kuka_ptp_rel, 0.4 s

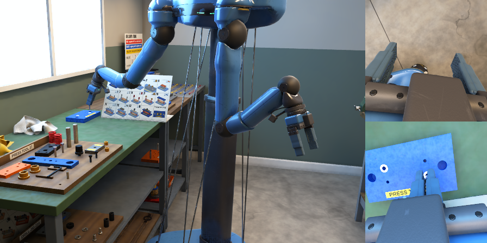R joints 89 40 60 14 -80 -34, 146 -871 939, 24 -33 -91, -81 -58 0, 7. L joints 95 -7 140 0 -110 0, 49 553 998, -4 39 -92, 100 9 0, 94. Torso joints 712. Base. Camera 1129 1133 1376, -64 -73 -24, -75 66 2

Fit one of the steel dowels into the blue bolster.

R: PTP_REL {A1 0.01, A2 0.07, A3 -0.68, A4 0.03, A5 0.57, A6 -0.15}
R: GRIP(0.1)
L: PTP_REL {A1 0.02, A2 -0.03, A3 0.08, A4 0.01, A5 -0.02, A6 -0.01}
